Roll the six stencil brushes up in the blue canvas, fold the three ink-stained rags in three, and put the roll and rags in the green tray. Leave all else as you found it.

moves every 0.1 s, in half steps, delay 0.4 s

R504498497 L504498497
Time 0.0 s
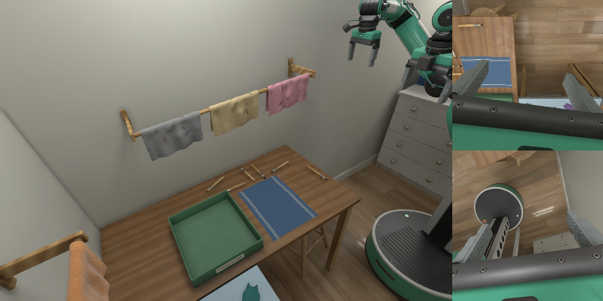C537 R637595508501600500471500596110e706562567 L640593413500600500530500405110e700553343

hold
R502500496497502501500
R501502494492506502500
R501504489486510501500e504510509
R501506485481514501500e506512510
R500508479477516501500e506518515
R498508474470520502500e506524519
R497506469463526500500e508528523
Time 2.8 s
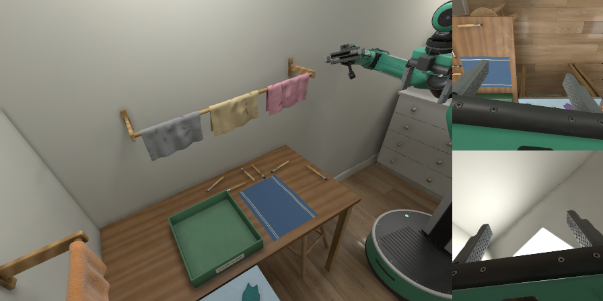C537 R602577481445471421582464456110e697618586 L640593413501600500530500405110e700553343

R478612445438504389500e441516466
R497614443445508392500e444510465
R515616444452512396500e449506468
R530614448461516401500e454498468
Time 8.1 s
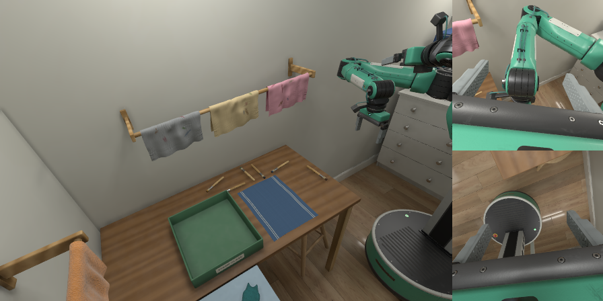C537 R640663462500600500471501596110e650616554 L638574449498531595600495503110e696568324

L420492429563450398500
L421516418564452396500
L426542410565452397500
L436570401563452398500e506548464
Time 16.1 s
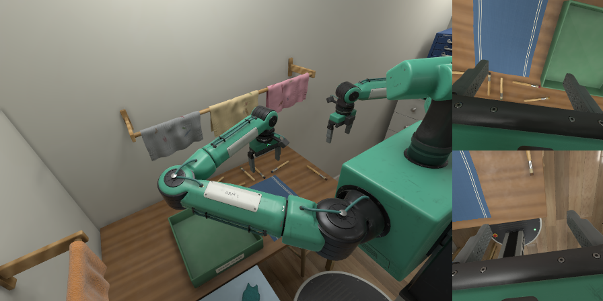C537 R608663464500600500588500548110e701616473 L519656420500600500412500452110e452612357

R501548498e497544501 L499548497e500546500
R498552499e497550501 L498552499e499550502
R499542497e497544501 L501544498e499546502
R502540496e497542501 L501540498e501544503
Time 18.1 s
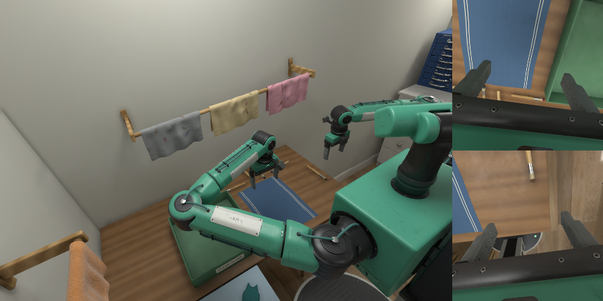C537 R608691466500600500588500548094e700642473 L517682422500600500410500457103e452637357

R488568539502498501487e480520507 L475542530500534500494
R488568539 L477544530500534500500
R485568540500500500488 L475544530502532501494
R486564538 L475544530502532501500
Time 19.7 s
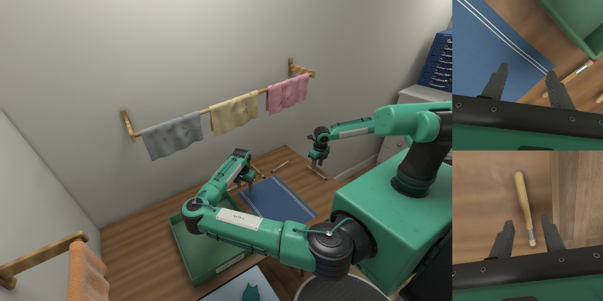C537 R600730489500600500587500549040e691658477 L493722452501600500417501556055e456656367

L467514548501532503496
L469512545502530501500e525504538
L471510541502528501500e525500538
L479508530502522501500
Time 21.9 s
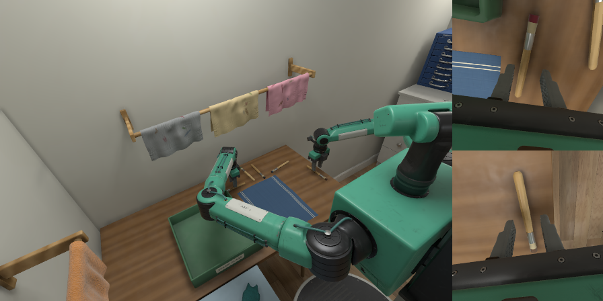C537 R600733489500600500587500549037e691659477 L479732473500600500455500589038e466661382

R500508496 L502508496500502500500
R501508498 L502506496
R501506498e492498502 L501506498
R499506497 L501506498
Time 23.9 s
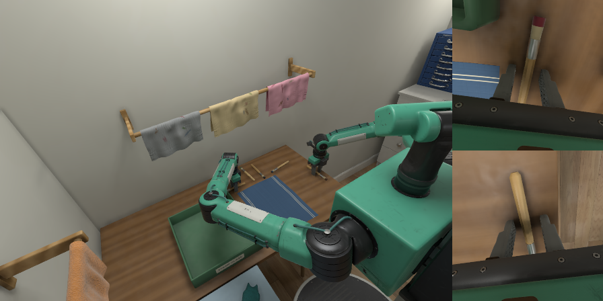C537 R600741489500600500587500549037e690662476 L479741472500600500457500590035e467665382

R501496498500500500493 L499498497502500501493
L499496497
R501496498500500500493 L500496500501500498493
hold
R499498497501500498493 L501498498500500500493
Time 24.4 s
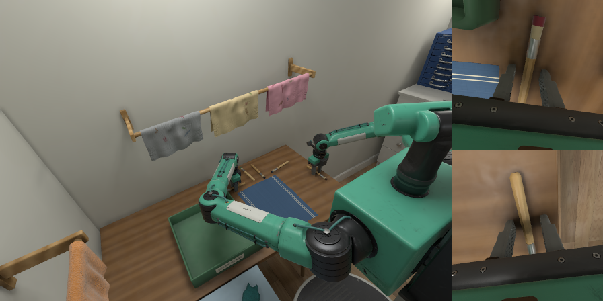C537 R600741489500600500587500549029e690662476 L479741472500600500457500590030e467665382

hold
R501498498500500500494 L499498497500500500493
hold
hold
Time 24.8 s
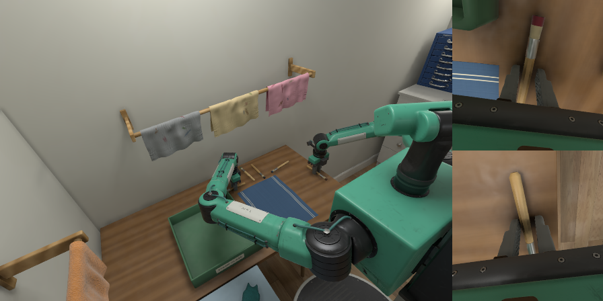C537 R600741489500600500587500549015e690662476 L479741472500600500456500590016e467665382

L501498498502500501495
R499498497500500500495 L501498498502500501495
L501498498500500500500
hold
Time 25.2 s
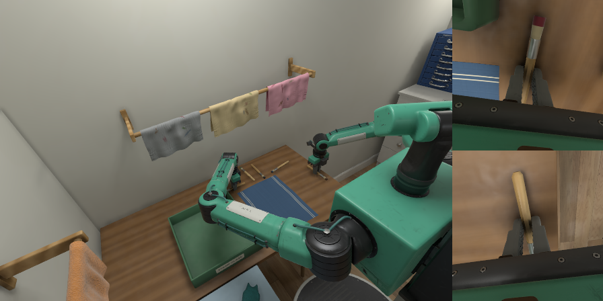C537 R600741489500600500587500549013e690662476 L479741472500600500456500590013e467665382

R500490500 L501492498
R501482498 L504486497
R499468497 L505474498
R497460496502498501500 L504466500
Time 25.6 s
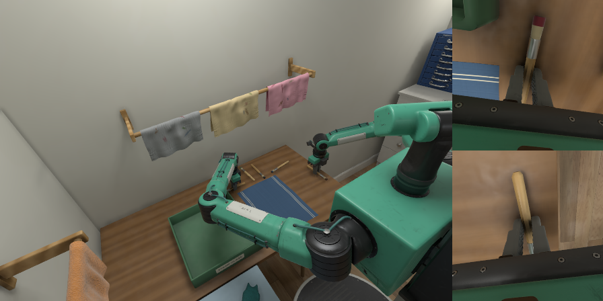C537 R600741488500600500587500549013e690662476 L479741472500600500456500590013e467665382

R492460489500494500500 L504464500
R484468480500488500500 L506468501
R471478470500478500500 L504474500
R464488462500472500500 L503482499
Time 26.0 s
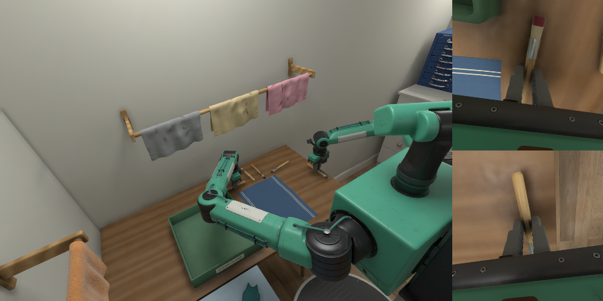C537 R600736489500600500587500549013e690661476 L480737473500600501456499590013e466664381

R459496457500470500500e458496514 L501490498
R459498455500468500500e454498514
R457498454500466500500
R457500454500466500500
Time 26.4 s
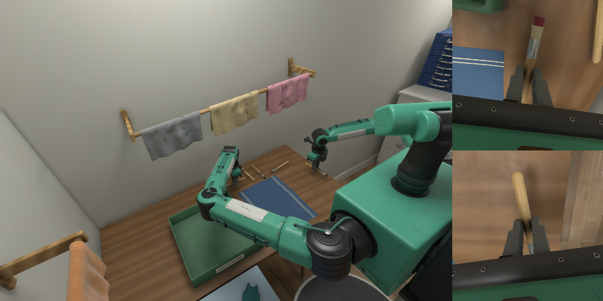C537 R594730483500600500578500562013e686659478 L481730473500600500457499590013e466661382

R457498454502468501500
R457498454502468501500
R457498454500466500500
R457500454500466500500
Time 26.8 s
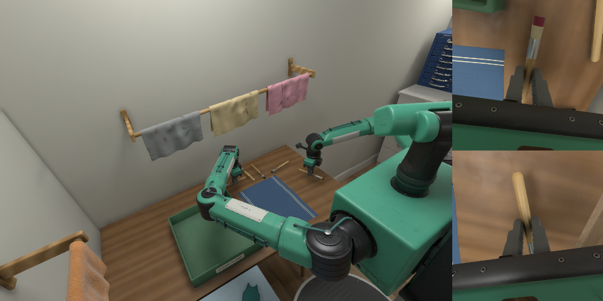C537 R586730474500600499563500578013e679658480 L481730473500600500457500590013e466661382

R459500455500468500500e443496505
R459498455500468500500e443498503
R457496454500466500500e444504502
R457498454500466500500e441502500
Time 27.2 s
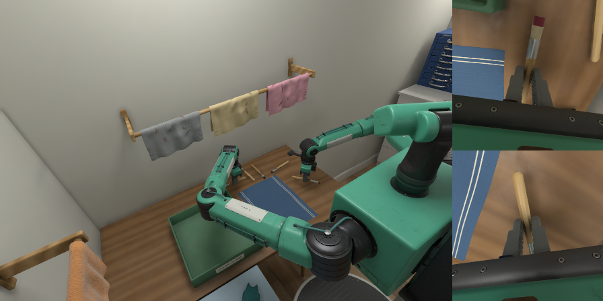C537 R576730464500600500540500591013e668660482 L481730473500600500456500590013e466661382

R459498455500468500500
R459498455500468500500
R459500455500466500500
R459498455502466501500
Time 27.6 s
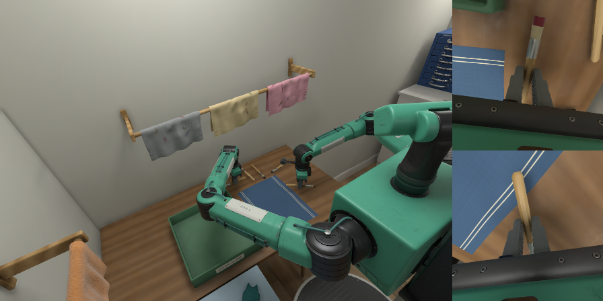C537 R566730454500600500516500599013e655660483 L481730473500600500456500590013e466661382

R459498455501468503500
R459498455499468502500
R459498455500466500500
R460500456500468500500
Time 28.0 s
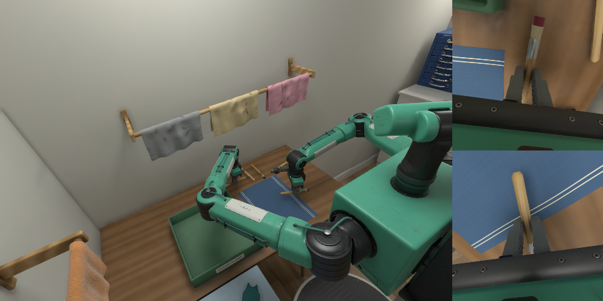C537 R555730443500600500487500599013e639660481 L481730473500600500456500590013e466661382

R465506460500474500500e448502483
R469512465500480500500e454502484
R474518472
R482524479501496503500
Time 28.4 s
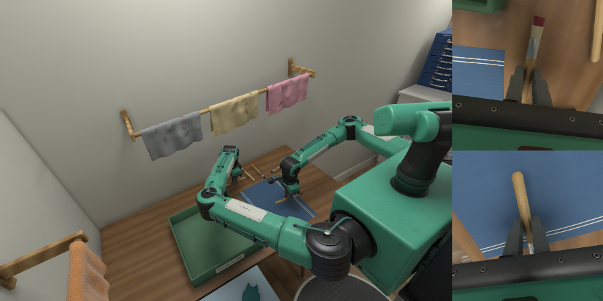C537 R547730435500600500465500594013e629661479 L481730473500600500456500590013e466661382

R488524484
R494522490500500500500
R498518495
R501514498
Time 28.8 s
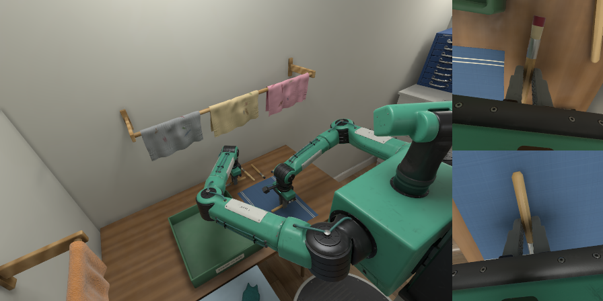C537 R540734427500600500453500588013e618663475 L481730473500600501456500590013e466661382

R503510499
R503506499
hold
hold
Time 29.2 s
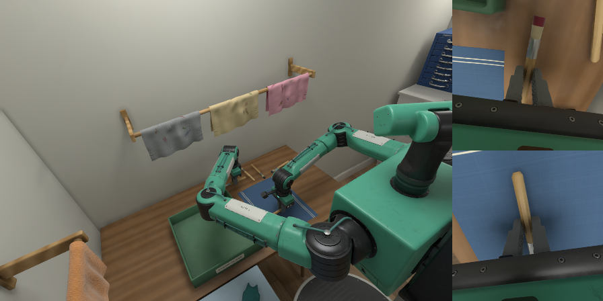C537 R539739426500600500453500588013e616666474 L481730473500600501456500590013e466661382

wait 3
R504498502
L503496499
hold
hold
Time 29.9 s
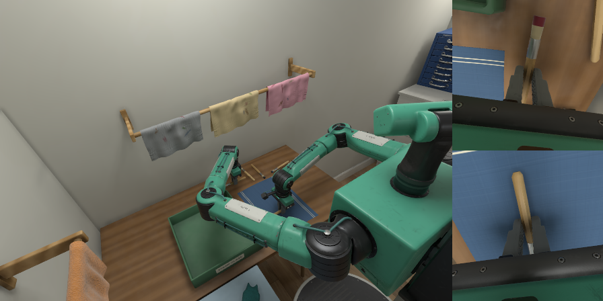C537 R539740426500600500453500588013e616666474 L481730473500600501456500590013e466661382

L503498499
R503498499500500500511
hold
hold
hold
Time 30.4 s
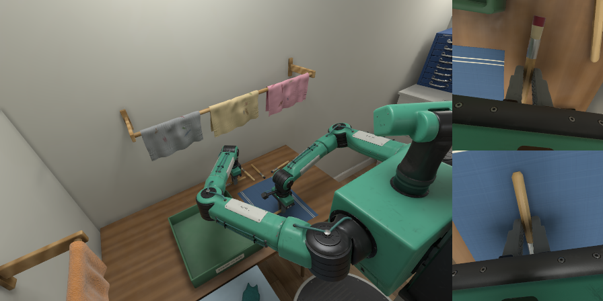C537 R539740426500600500453500588013e617666474 L481730473500600501456500590013e466661382

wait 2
R501490498
R503482499
R503470499
R504460505
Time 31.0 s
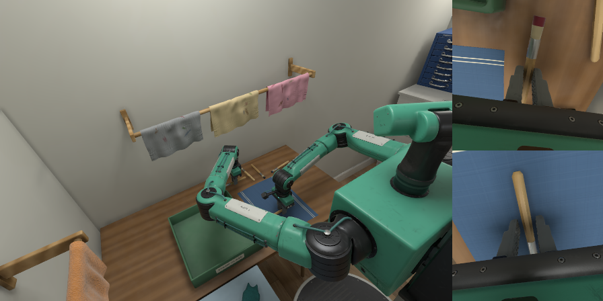C537 R539740426500600500453500588024e617666474 L481730473500600501456500590013e466661382

R508460518
R512470536500500500503
R517480557
R522488573
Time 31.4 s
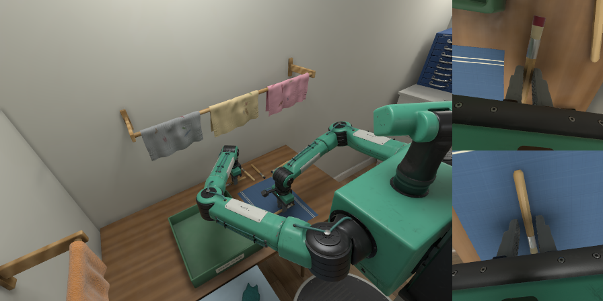C537 R539734427500600500453500588024e617663475 L481730473500600501456500590013e466661382

R524494581e548486517
R524494581500500500504 L504498497
R522494580 L508496493
R521494582502500501500 L513496489
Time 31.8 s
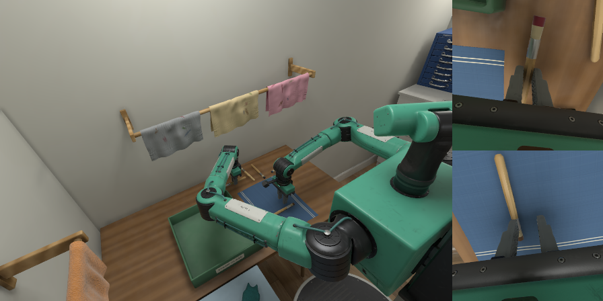C537 R542729437500600500453500588027e623661477 L481730473500600501456500590013e466661382

R523494583 L527498476
R524494581500500500504 L542498464e490498485
R522494580 L555498453500498500500e487498482
R520494579502500501500 L564498446e487500482
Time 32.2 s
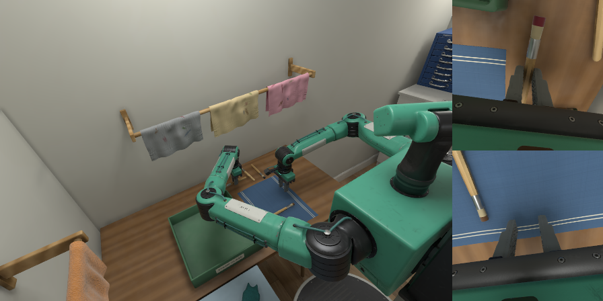C537 R547729458500600500453500588031e636658481 L482730472500600501456499590013e465661381

R518500576502498501500 L566500445e489502483
R512504570502496501500 L566498445498498499500
R506508565500494500500 L566498445
R502510563500494500500e489504499 L566498445
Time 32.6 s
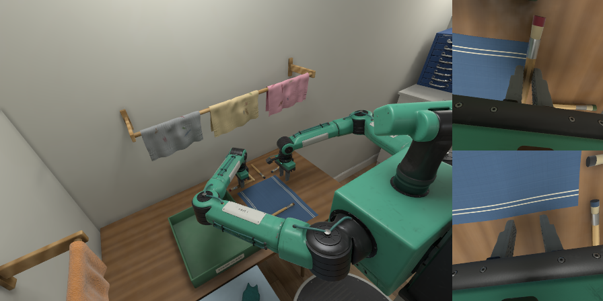C537 R552728476500600499453500588035e644657483 L494730462499600501456499590013e462660376

R500512562502494501500e485502499 L565498444
R500512562503494499500 L565498444498498499500
R501512557503494499500 L566498445
R501510553502494501500 L566500445
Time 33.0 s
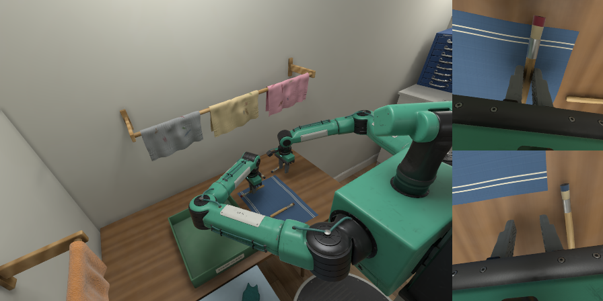C537 R553730491500600499450501586035e645657483 L509730451500600500455499589013e460661373

R501506539502494501500 L563500448e505506507
R501504523 L561502451500498500500e506504510
R501500510 L552506462
L541510475
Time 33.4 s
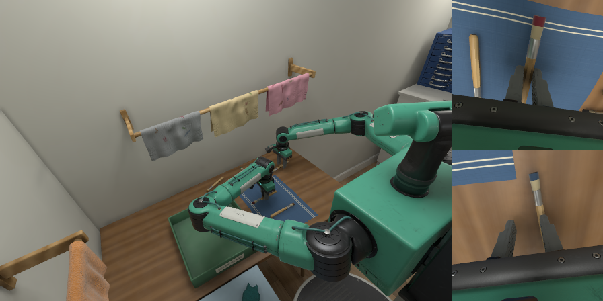C537 R553733505500600500446500584035e642659482 L523730439500600500454500589013e460662372

L531514485
L522516494
L511516497
L505514498
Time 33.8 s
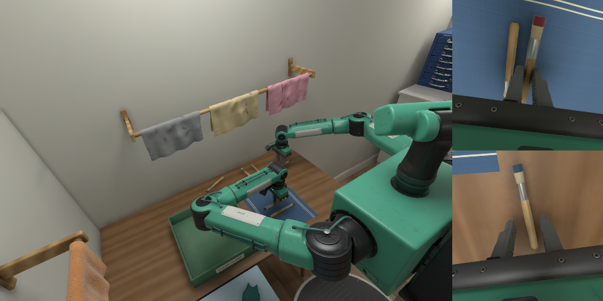C537 R553734508500600500444500583035e641659482 L533731431499600500453500588013e461663374

L504510497
L503506499
hold
hold
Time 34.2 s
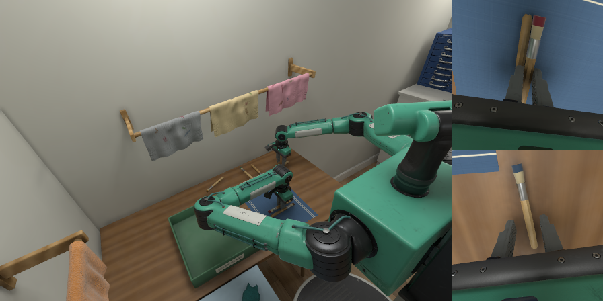C537 R553734508500600500444500583035e641659482 L537735430499600500453500588013e463666376

hold
hold
L499498497
R499498497
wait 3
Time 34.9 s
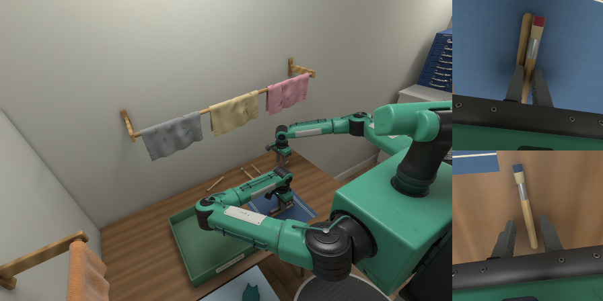C537 R553734508500600500444500583035e641659482 L537736430500600500453500588013e463667376

R501500498
R499502497 L501498498500500500506
R499506497
R499510497500498500500 L501498498500500500510
R499510497 L501498498500500500503
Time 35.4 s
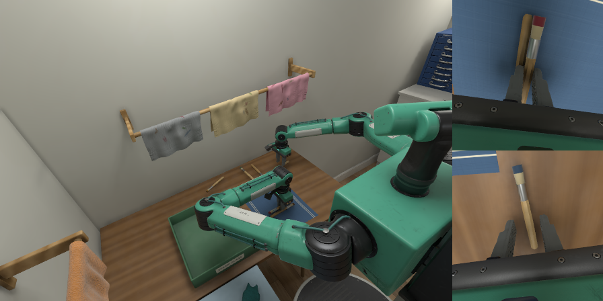C537 R553734508500600500444500583035e641659482 L537736430500600500453500588013e463667376

R498510499 L500498500500500500497
R498512499
R499514497
R499512497499498502500
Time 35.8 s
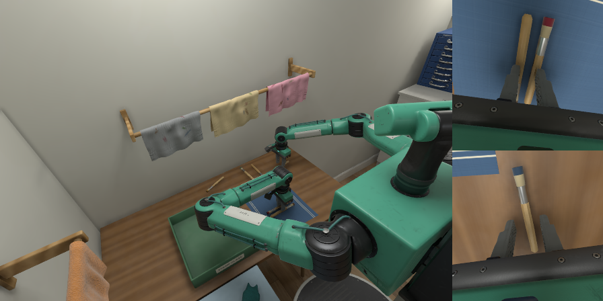C537 R553736508500600500444500583035e640660482 L537736429500600500453500588018e463667376

R498510499
R500506500
R501502498
hold
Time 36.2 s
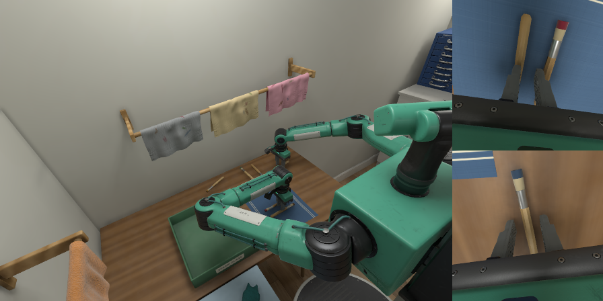C537 R552739507500600500443500582035e639662481 L537736430500600500453500588020e463667376

hold
R501498498500500500493
hold
R501498498500500500493
hold
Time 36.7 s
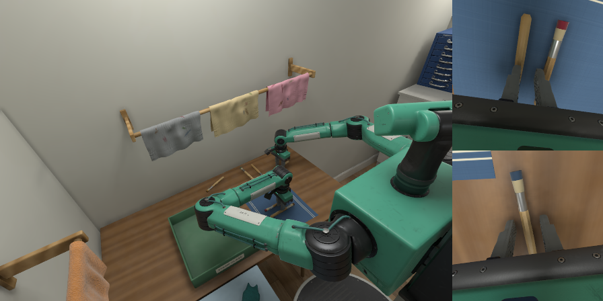C537 R552741508499600500443500582035e639663481 L537736430500600500453500588020e463667376

R501498498500500500493
hold
R501498498500500500495
hold
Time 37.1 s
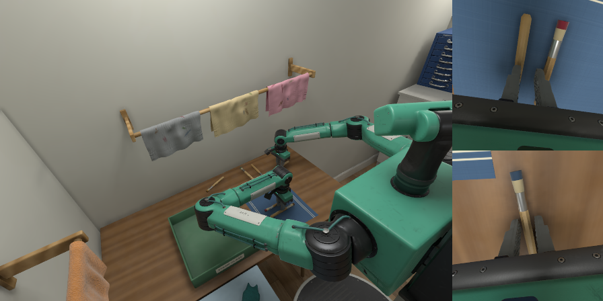C537 R552741508500600499443500582021e639663481 L537736430500600500453500588020e463667376

R501498498500500500495
hold
hold
L501492498
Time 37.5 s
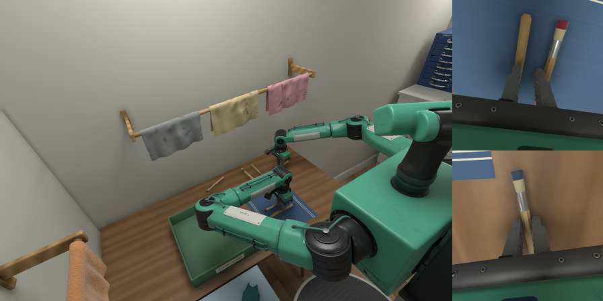C537 R552741508500600499443500582014e639663481 L537736430500600500453500588020e463667376

L498482499
L490474506
L479470514500500500503
R501496498 L459478525
R501492498 L444486536
R501482498 L435490544
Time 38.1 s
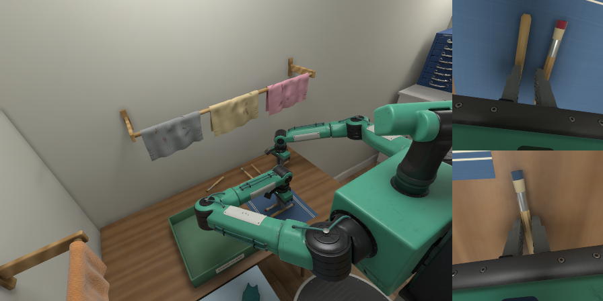C537 R552741508500600499443500582013e639663481 L537734430500600500453500588020e463666376

R502472496 L428494548e491484491
R501464494e498476504 L428496548
R499458486e501476503 L428494548502500501503
R497462469 L428494548
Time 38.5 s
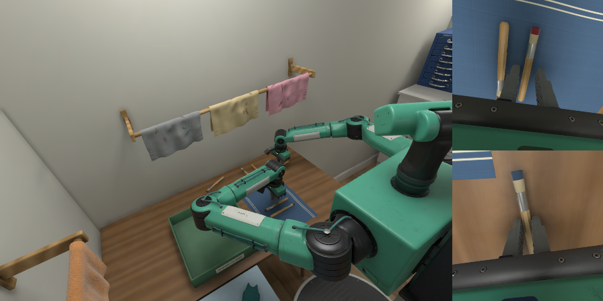C537 R552740508500600499443500582013e639663481 L528730435500600500453500588023e461663373

R494476449501502498500 L428494548
R489488432501504498500 L430496549
R487496420500504500500 L430496549500500500503
R486500413500504500500 L428494548
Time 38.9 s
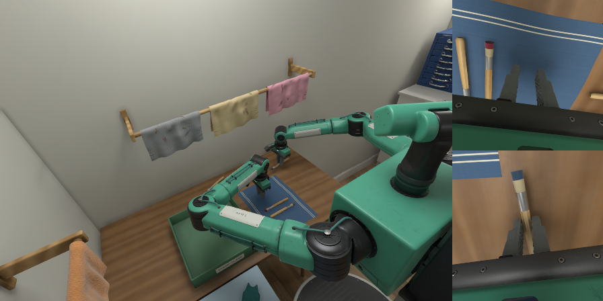C537 R552732505499600499443500582013e641658482 L510729448500600500453500588026e459660371

R488500414500504500500e483498498 L429494546
R488500414498504499500 L431498542503496504500
R488498414497504501500 L434500542504494505500e514496524
R488500414500504500500 L437504536505488503500
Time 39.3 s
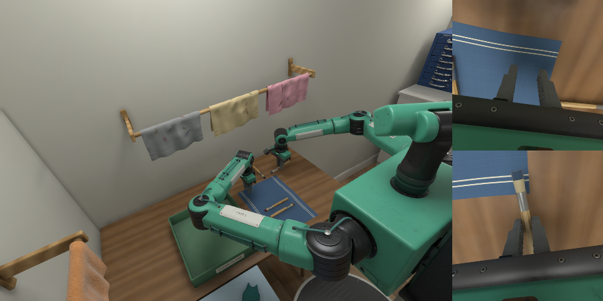C537 R549730492500600500445500583013e641657482 L496728458501600499453501588029e460660373

R488498414500504500500 L440506531507484504500
R488498414498504499500 L440508527506482506500
R488498414498504499500 L441508525506482506500
R487500415500504500500 L443510526508482507500
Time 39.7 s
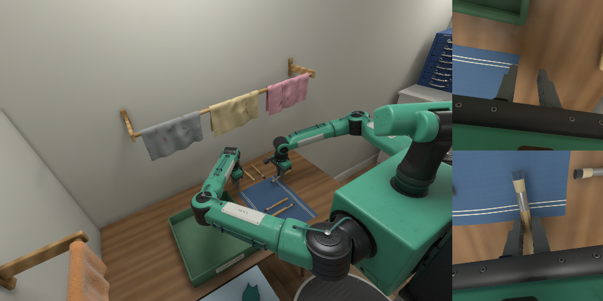C537 R546730471500600500448500585013e636657481 L478728469499600501450499587029e463659378

R487500415500504500500e457502488 L443512526508480507500
R488502421500504500500 L444510524508480507500
R487504432 L449508522507484504500e521504525
R489508446 L464504517505488503500
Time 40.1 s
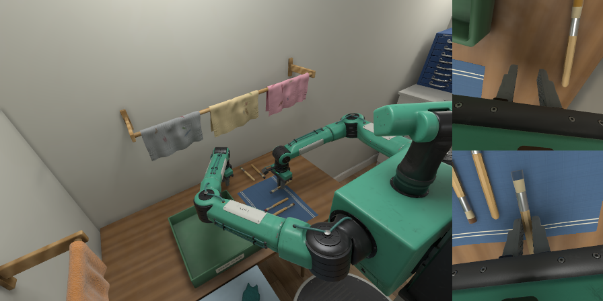C537 R542730452500600500451500587013e629659479 L465731475496600505439494579029e465661380

R490512460 L476500510503492504500
R490514472500502500500 L491500504501496503500
R492514482
R497514489
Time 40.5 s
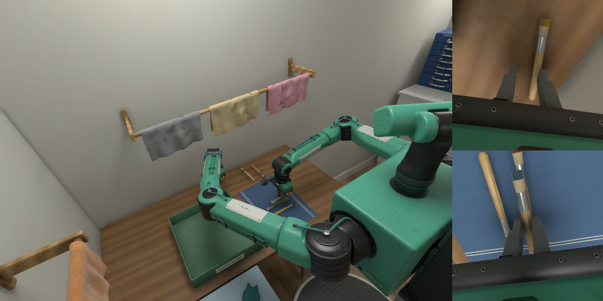C537 R539731436500600501453500588013e620660476 L453734480492599509429488570029e468662384

R501514494
R501510498
R502506501
hold
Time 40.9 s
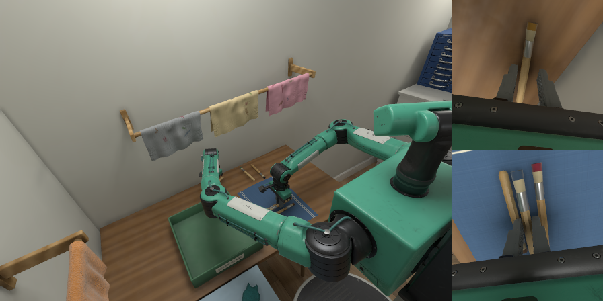C537 R537734430501600501453500588013e616663474 L450734482490599509427486567029e469662385

hold
hold
hold
hold
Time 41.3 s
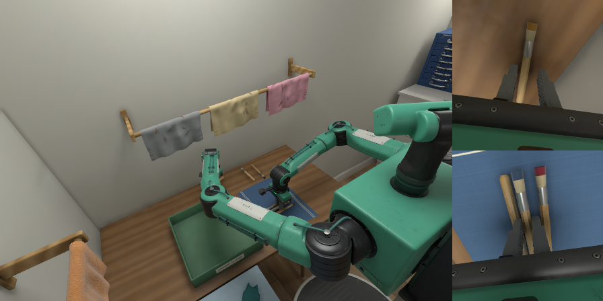C537 R537737430501600500453500588013e616664474 L450734482490599509427486567029e469662385

L505496498
R504498500
hold
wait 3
L503500499
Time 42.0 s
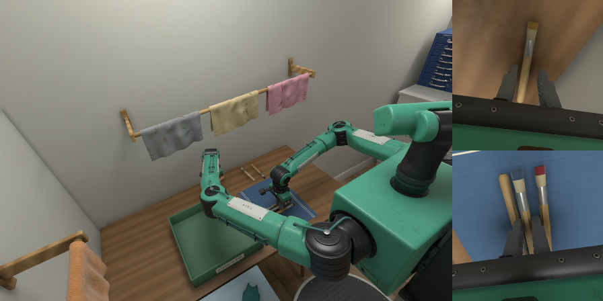C537 R537737430500600501453500588013e616664474 L451734482490599509428486568029e469662385

R501498498500500500506 L503502499
L503504499
R503498499500500500510 L503506499502498501500
R503498499500500500503 L503508499
R503498499499500502497 L503508499
L502506501500498500500
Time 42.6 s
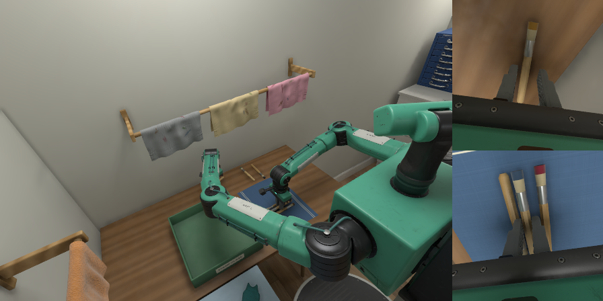C537 R537737430501600500453500588013e616664474 L451735482490599509427486567029e469663385

L502506501
L503508499
L503508499
L503506499500498500500
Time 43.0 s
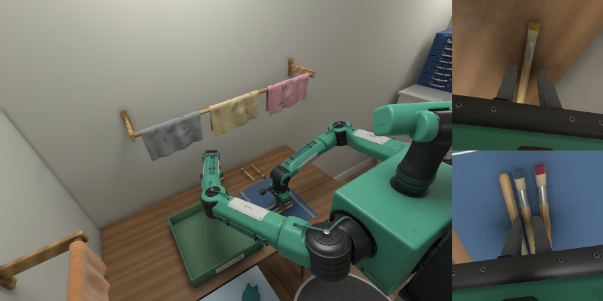C537 R537737430500600500453500588020e617664474 L451737482490599510427486567029e470664386

L503504499
L503502499
L503500499
hold
